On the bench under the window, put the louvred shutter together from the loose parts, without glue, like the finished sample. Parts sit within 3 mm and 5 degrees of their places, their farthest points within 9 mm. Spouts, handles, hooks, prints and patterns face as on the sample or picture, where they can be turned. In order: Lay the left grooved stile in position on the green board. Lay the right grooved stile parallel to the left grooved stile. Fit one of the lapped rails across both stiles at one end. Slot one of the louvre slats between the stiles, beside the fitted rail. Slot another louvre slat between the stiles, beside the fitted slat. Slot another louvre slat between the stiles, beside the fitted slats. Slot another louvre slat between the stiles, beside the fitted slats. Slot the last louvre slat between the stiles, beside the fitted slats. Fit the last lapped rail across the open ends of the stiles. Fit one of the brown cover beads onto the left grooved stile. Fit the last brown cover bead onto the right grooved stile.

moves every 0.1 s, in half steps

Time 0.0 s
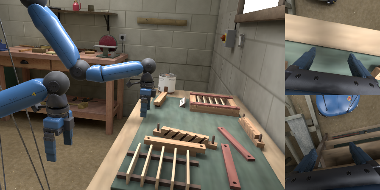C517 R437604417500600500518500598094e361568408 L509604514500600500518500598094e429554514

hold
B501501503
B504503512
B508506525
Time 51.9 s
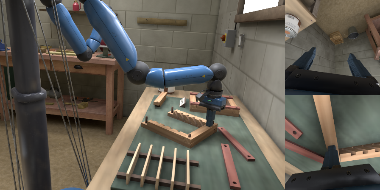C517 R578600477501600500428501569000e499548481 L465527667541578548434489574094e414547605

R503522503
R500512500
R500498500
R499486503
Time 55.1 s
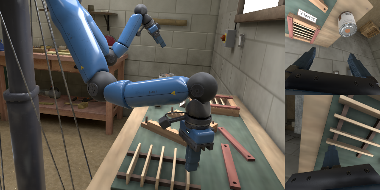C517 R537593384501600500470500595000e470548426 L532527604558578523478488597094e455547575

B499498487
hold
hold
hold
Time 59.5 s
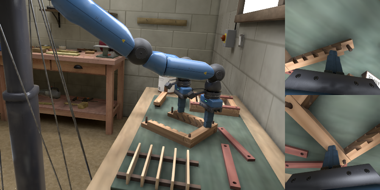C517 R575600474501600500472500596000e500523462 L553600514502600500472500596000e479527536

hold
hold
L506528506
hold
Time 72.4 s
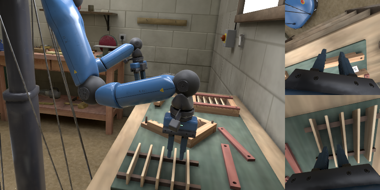C517 R530595404497600501402497518026e461554435 L501584580519598497567489574037e422561560

L436488585510498499500
L436488585512498498500
L436488585512500498500
L434488586513500500500
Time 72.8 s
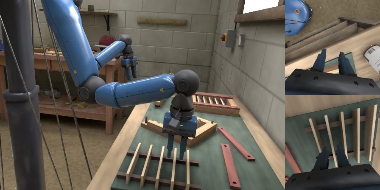C517 R530595404497600501402497519026e460555435 L487581599521598505566482573037e415562559

L434488586513498502500
L434488586513498502500
L434488586514498504500
L434488586514498504500
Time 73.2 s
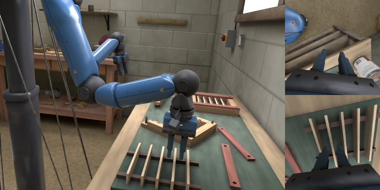C517 R530595404497600501402497519026e460555435 L472578617519597515566476572037e413562559

L435488583513498506500
L440490577511498507500
L446492571509498508500
L457498555506498506500
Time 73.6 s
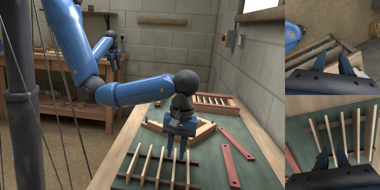C517 R530595404497600501402497519026e460555435 L459576633515597521566474571037e414562563

L470502537502498506500
L486502520
hold
L500500500
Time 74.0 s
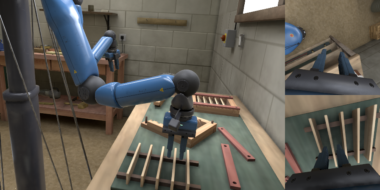C517 R530595404497600501402497519026e460555435 L456577637513597522566475571037e415562565

hold
R500502500
R500514500
R498528501
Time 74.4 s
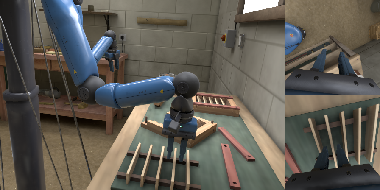C517 R530598404497600501402497519026e460555435 L456577637513597522566475571037e415562565

R498534501
R500532500500500500474
R500522500
R500514500
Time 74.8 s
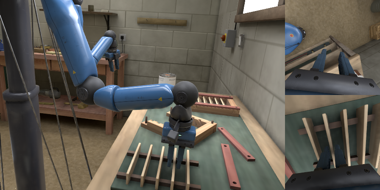C517 R530604404497600501402497519010e459555436 L456577637513597522566475571037e415562565

hold
hold
hold
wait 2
R500484500
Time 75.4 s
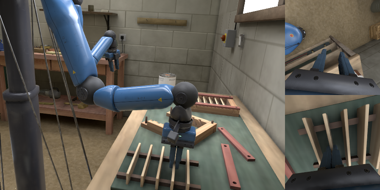C517 R530604404497600501402497519006e459555436 L456577637513597522566475571037e415562565

R499462503
R502444512499502498500
R506438525498504494500
R514448548496510489500
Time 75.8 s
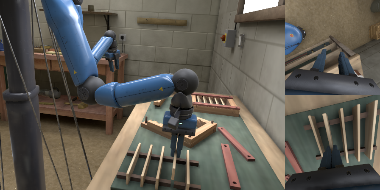C517 R531593407499600500402499520006e460555437 L456577637513597522566475571037e415562565

R519464569496514482500
R523480585495516479500
R527492592494518475500
R528500596492520475500
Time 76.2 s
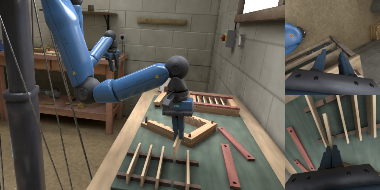C517 R536588425515599494407516532006e454558444 L456577637513597522566475571037e415562565

R526504597492520475500
R526504597491520473500
R526504597489520474500
R526504597488520477500
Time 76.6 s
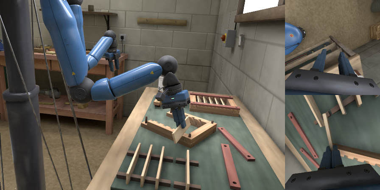C517 R542589447532593483418536544006e448560451 L456577637513597522566475571037e415562565

R526504595488520477500
R527504592488518477500
R526504588487518479500
R524508583487518481500
